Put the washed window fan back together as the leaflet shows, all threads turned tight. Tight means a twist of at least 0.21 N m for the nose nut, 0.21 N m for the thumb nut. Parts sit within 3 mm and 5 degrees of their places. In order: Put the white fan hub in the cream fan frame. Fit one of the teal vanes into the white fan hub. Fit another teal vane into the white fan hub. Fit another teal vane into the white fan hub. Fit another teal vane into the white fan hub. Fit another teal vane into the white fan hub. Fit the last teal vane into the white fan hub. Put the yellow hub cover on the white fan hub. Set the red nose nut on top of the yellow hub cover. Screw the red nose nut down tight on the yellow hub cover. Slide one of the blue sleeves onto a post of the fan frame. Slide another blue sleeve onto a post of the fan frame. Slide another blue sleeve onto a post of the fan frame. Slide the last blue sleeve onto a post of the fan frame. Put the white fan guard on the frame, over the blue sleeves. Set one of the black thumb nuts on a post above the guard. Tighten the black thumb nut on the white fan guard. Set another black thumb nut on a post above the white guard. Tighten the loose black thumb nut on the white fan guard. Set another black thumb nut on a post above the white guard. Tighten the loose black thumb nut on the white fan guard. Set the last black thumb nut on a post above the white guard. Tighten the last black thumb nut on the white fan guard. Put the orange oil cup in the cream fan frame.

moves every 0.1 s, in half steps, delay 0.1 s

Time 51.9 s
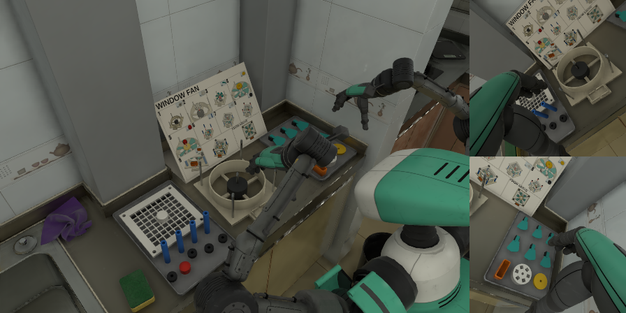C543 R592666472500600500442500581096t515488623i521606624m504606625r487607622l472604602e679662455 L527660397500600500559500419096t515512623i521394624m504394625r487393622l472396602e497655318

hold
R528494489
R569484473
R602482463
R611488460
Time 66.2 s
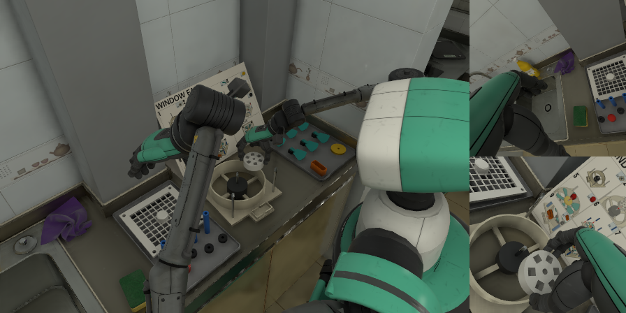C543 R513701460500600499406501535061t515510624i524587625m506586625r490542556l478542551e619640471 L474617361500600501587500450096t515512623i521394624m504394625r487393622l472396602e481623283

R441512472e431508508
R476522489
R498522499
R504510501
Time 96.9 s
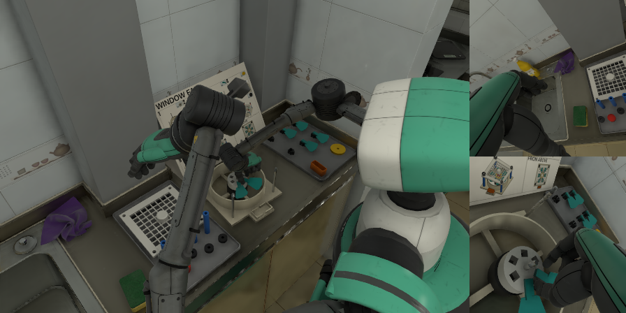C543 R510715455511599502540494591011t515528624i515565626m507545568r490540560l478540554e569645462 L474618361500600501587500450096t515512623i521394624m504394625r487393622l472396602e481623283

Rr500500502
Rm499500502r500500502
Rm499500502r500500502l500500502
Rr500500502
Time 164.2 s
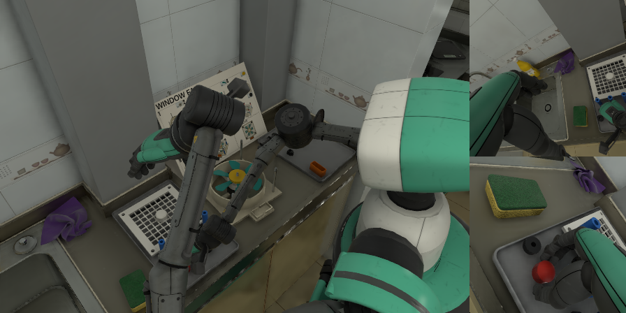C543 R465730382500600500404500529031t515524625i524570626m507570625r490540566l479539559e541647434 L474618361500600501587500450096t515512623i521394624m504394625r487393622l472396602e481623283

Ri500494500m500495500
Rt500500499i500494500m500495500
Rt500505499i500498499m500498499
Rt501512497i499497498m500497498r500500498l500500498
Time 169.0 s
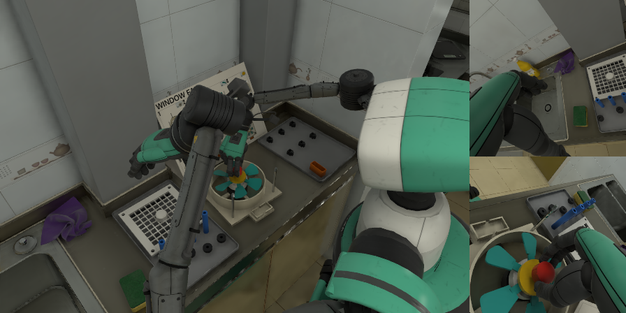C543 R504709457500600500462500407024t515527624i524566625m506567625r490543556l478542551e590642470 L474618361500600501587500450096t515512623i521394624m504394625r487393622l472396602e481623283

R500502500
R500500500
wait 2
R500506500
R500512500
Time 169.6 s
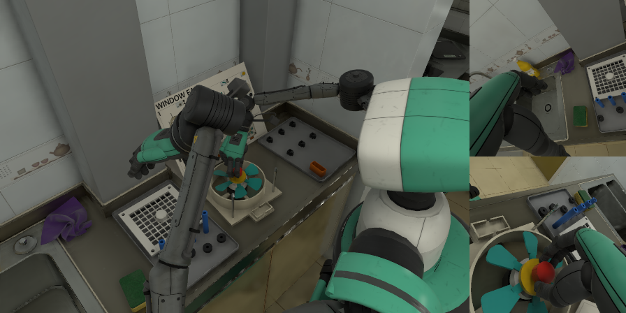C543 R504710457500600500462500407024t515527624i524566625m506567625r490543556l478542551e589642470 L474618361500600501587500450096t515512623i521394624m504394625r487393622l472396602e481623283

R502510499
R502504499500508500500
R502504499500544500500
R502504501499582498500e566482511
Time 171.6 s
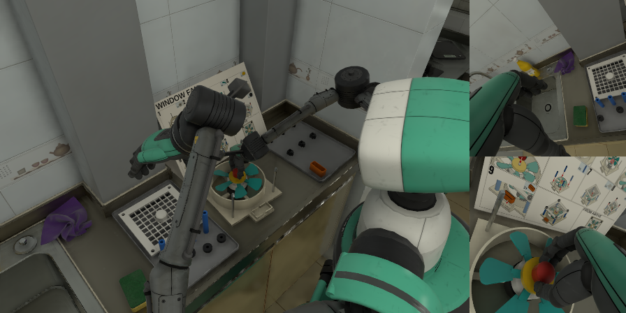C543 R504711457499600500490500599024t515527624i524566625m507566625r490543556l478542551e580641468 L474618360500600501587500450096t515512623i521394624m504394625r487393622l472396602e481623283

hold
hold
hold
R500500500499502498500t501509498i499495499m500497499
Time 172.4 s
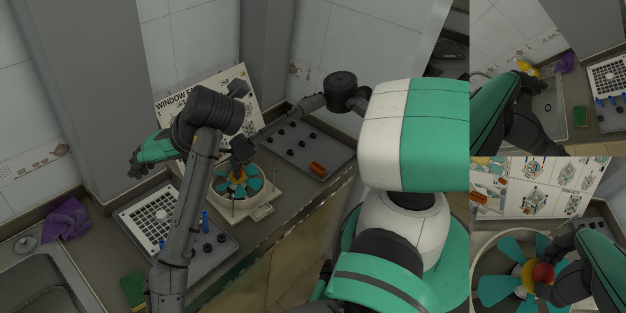C543 R504711457500600500505500600027t515525625i524567626m507567625r490543556l478542551e577642467 L473618361500600501587500450096t515512623i521394624m504394625r487393622l472396602e481623283

R500498500500414500500t500498500i500503500m500502500
R502498499499394502500t500497500i500503500m500503500
R504498499499390502500e598488521
R504498499501390502500i500502500r500499502l500499501
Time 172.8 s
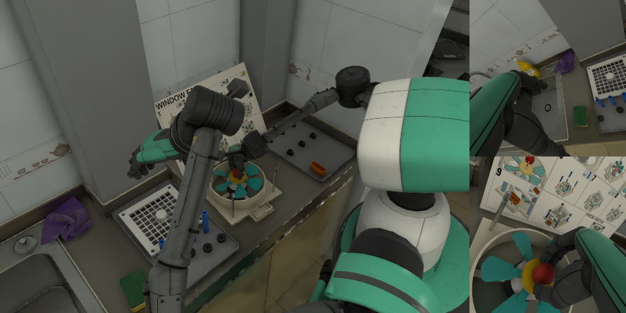C543 R504711457501600500456501590032t515523625i524570626m507570625r490543556l478542551e589639470 L473618360500600501587500450096t515512623i521394624m504394625r487393622l472396602e481623283

R501498498501392502500r500498506l501498505
R499498498499402502500t500501500r500498504l500498504e557488502
R500498500499414502500r500497504l501499506
R501496502499422504500r500498504
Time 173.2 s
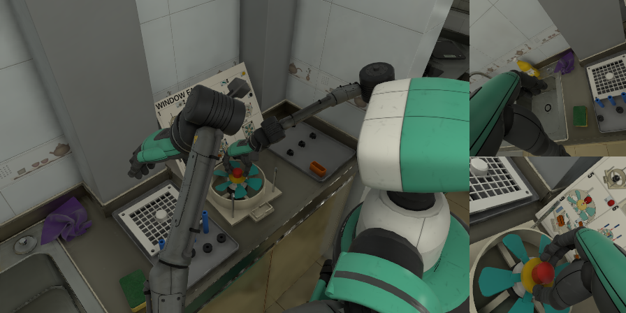C543 R504711457501600500404501527034t515522625i524572626m507571625r490541560l478540555e606636472 L474617361500600501587500450096t515512623i521394624m504394625r487393622l472396602e481623283

R501500502499428502500l501500504
R499498504501432502500l500500502
R499498502501432502500r500501502
R498500501501424502500
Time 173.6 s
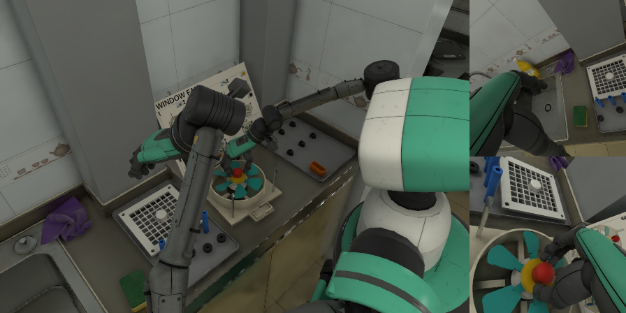C543 R504711457501600500403501475034t515522625i524572626m507571625r490539564l479539559e606637472 L474618361500600501587500450096t515512623i521394624m504394625r487393622l472396602e481623283

R498500501501416502500
R500500500498408501500t500506500i500494500m500495500
R499500498498400501500
R499498498499412502500t500506500i500494500m500495500
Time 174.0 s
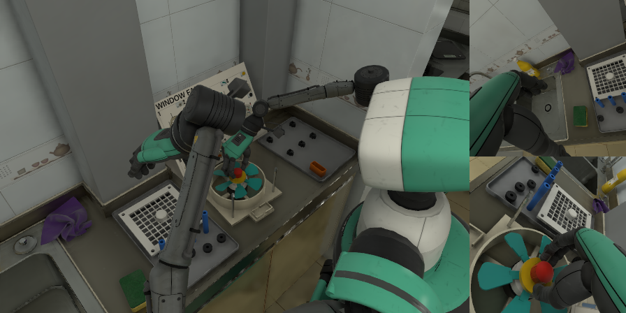C543 R504711458501600500430501429031t515523625i524570626m507570625r490540566l479539559e599640472 L474618361500600501587500450096t515512623i521394624m504394625r487393622l472396602e481623283

R499500498500452500500t500502499i500498499m500499499
R500500500t499508498i499497499m500497499
Rt500513496i499495498m500495498r500500497l500500497
R502498499500522500500t500516496i499493499m499493498l501500497
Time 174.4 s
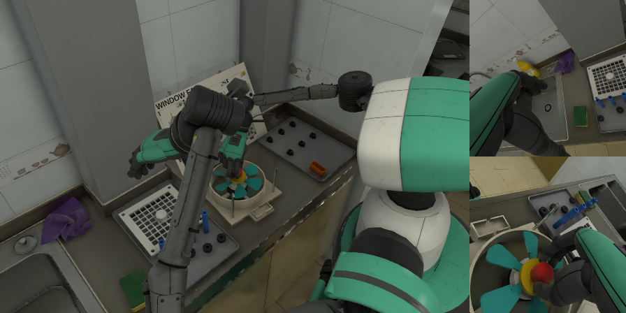C543 R504711457500600500463500407026t516526625i524567625m507567625r490540566l479539559e589643470 L473618361500600501587500450096t515512623i521394624m504394625r487393622l472396602e481623283

R500498500500564500500i499493498r500500497
R500498500500590500500r500500497l501501498
R502498499500592500500m500494498l500500498
R500498500500586500500r500500497l500500498e549474504
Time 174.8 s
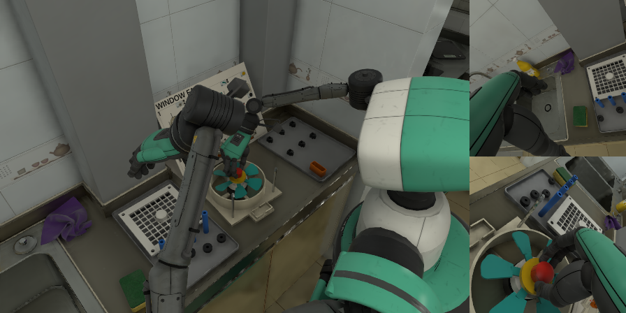C543 R504711457501600500431501428024t515527624i524567625m506566625r490540562l479540556e599642472 L474618361500600501587500450096t515512623i521394624m504394625r487393622l472396602e481623283

R499498498500580500500i499493498r500500497l500500498
R499498498500574500500
R499498498498572501500r500501498l500501498
R499498498500574500500
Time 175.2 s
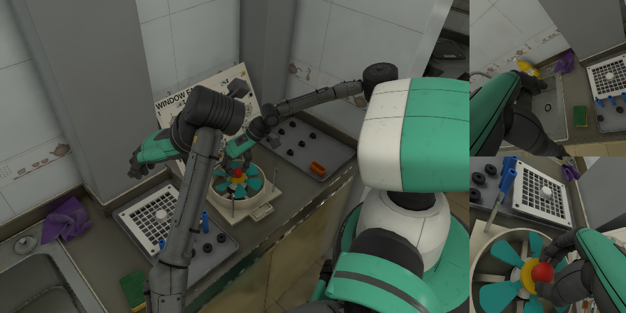C543 R504711457501600500401501485024t514527624i524566625m506567625r490540558l479540553e608637472 L474618361500600501587500450096t515512623i521394624m504394625r487393622l472396602e481623283

R499498498499576498500
R499498498499580498500t504514496r499501499l500501499
R498498499499590498500
R498498501501602498500
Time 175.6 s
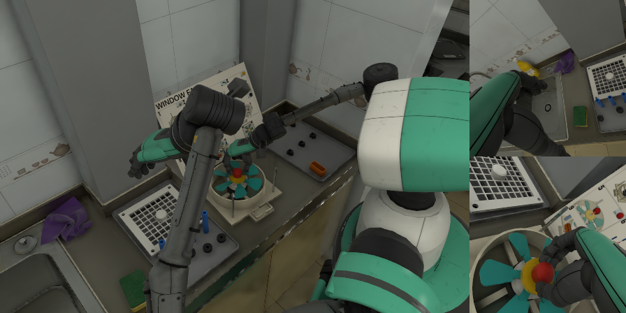C543 R504711457500600499409501540024t514528624i524566625m506567625r490541557l478541552e604639472 L474618361500600501587500450096t515512623i521394624m504394625r487393622l472396602e481623283

R500500500501610498500r500501499
R498500501501612498500e404510485
R498500501501612498500
R498500501501606498500
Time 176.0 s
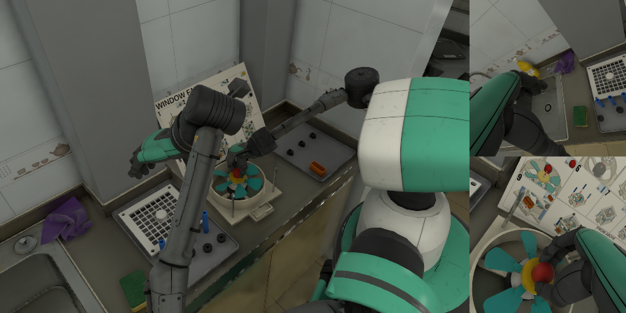C543 R504711457499600499455501589024t514527624i524566625m506566625r490542556l478542551e591641471 L474617361500600501587500450096t515512623i521394624m504394625r487393622l472396602e481623283

R500500500501570496500e437510479
R500498500501530496500
hold
hold
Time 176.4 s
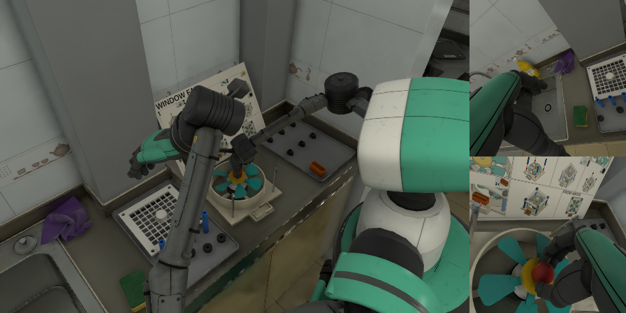C543 R504711457499600500504500600024t514527624i524566625m506566625r490542556l478542551e578643467 L473618361500600501587500450096t515512623i521394624m504394625r487393622l472396602e481623283

R501500502t504512497i499495499m500495498r500501500
Rt501505499i499498500m500498499
Rt499500500i500501500m500501500r500499500
R500500500500494500500t500499500i500501500m500501500r500499500
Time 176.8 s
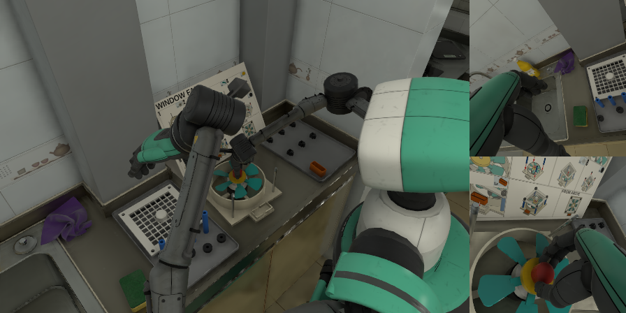C543 R504711457500600500504500600025t514526624i524566625m506567625r490543556l478542551e578643467 L474617361500600501587500450096t515512623i521394624m504394625r487393622l472396602e481623283

R500500500498458501500t500499500i500502500m500502500
R502500499498416501500t501498500i500503500m500503500
R504498499500394500500t500497500i500503500m500503500e591482525
R504498499501390502500
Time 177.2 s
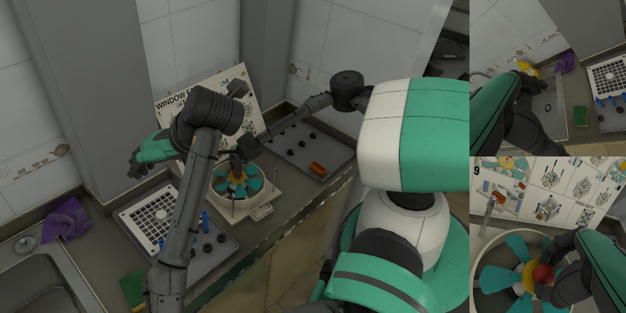C543 R504711457500600499474501597029t514524625i524568625m506569625r490542556l478542551e585642469 L473618361500600501587500450096t515512623i521394624m504394625r487393622l472396602e481623283

R502498499501390502500t500498500r500499502l500499502
R502498499501392502500t501499500i500501500r500499506l500499503
R500498500499402502500t501500500e555482502
R500500500499414502500l501499505
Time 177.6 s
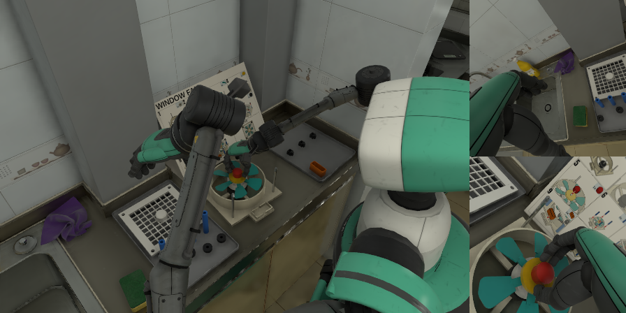C543 R504711457501600500413501549034t514522624i524570625m506571625r490541559l478541553e603640472 L474618361500600501587500450096t515512623i521394624m504394625r487393622l472396602e481623283

R501498502499422502500r500500502
R501498502501426502500r500500502l501499504
R499498504501428502500r500500502
R499500502500428500500r500500502
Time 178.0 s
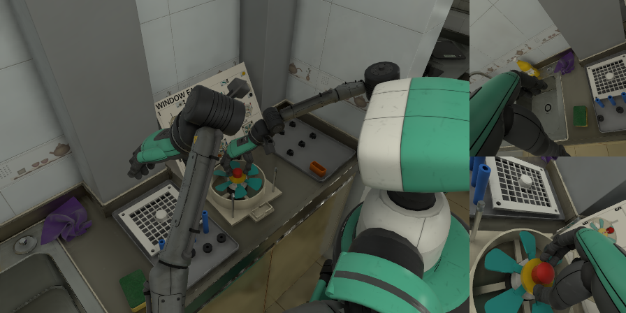C543 R504711457501600500400501492034t515522624i524571625m506571625r490541563l479540558e607637472 L474618361500600501587500450096t515512623i521394624m504394625r487393622l472396602e481623283

R499500502500422500500r500500502e475528499
R499500498499414502500t500501500m500499500l500500501
R499500498499406502500t500505500i499496500m500495500
R498498501501398502500t500505500
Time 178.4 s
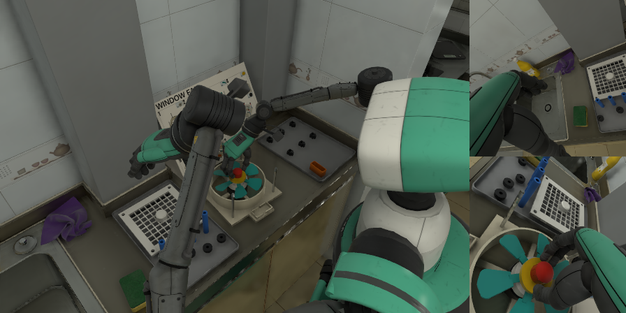C543 R504711457501600500421501439034t515522624i524571625m506571625r490541566l479539559e602642472 L474618361500600501587500450096t515512623i521394624m504394625r487393622l472396602e481623283

R500500500500420500500t500505500i500496500m500495500
R499500498500462500500t500505500i500501500
Rt500505499i500499500m500498499l500500499
Rt500510497i499496499m500497498r500500498l500500498
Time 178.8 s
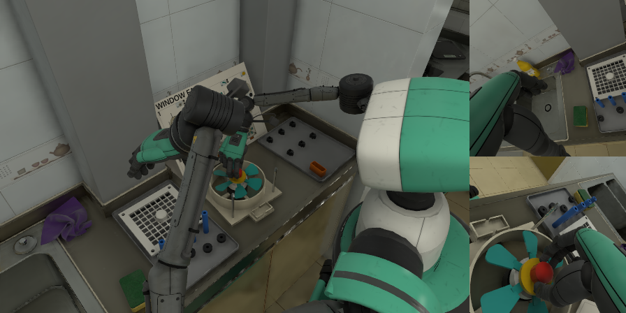C543 R504711457500600500463500407026t515526625i524569625m506566626r490541566l479539560e590645470 L473618361500600501587500450096t515512623i521394624m504394625r487393622l472396602e481623283

R502500499500528500500t501515495i499493498m500494497r500500497l501500497e523488506
R502500499499572498500t500510497i499496499m500496498
R502498499499594498500r500500497l501501497
R502496499500592500500m500496499r500500497
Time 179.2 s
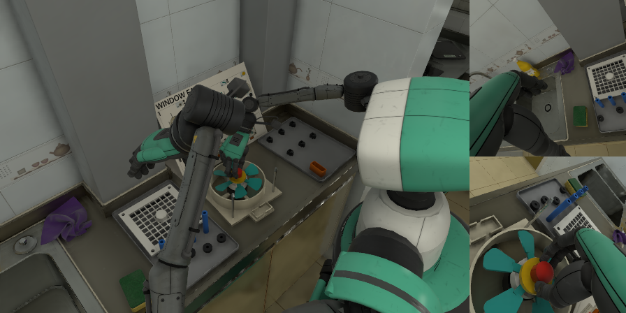C543 R504711457501600500442501419024t514527624i524567625m506566625r490541563l479539557e596643471 L473618361500600501587500450096t515512623i521394624m504394625r487393622l472396602e481623283

R499498498500586500500t502512497i500495499m500494498l500500498
R499498498500580500500t503513497i499494499m500493498r500500497l500500498
R499498498500574500500l500500498e525482501
R499498496498572501500r500501497l500500498
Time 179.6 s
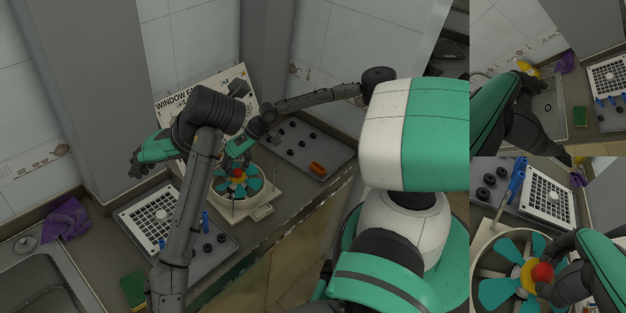C543 R504711457501600500403501476024t514527624i524567625m506567625r490540560l479540554e608639472 L474618361500600501587500450096t515512623i521394624m504394625r487393622l472396602e481623283

R499498496500576500500l500501498
R499498498499580498500
R499498498499586498500r499501498
R499500498499598498500
